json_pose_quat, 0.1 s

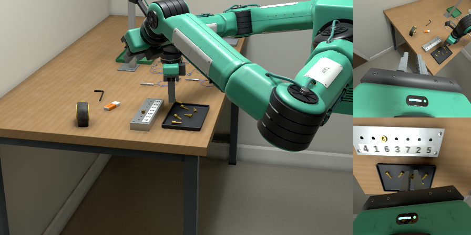R 581 -21 859, -3 -1 -100, 33 -94 -1, 11. L 547 360 1110, 60 -49 -63, -59 -80 5, 22. Camera 9 1623 1534, 29 -87 -39, -95 -32 1
{"right": {"position": [0.581, -0.021, 0.859], "rotation": [0.000, -0.986, -0.168, 0.017], "gripper": 0.011}, "left": {"position": [0.547, 0.360, 1.110], "rotation": [0.156, 0.862, -0.271, 0.400], "gripper": 0.022}}

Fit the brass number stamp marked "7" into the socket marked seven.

{"right": {"position": [0.591, -0.019, 0.864], "rotation": [0.012, -0.984, -0.168, -0.058], "gripper": 0.000}}
